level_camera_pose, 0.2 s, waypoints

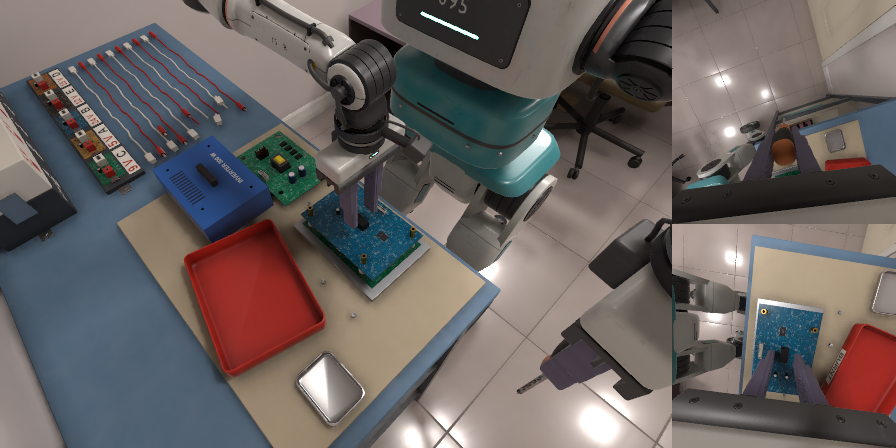R 16 518 384, 0 100 1, -74 0 -67, 36. L 195 361 95, 0 100 0, -85 0 -53, 29. Base. Camera 614, -4 82 57, 100 5 0
R504630346500600501426500433036 L549590274500600500415500447029 B500500500

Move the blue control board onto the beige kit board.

R504631346500600500426500433036 L549590274500600500415500447000
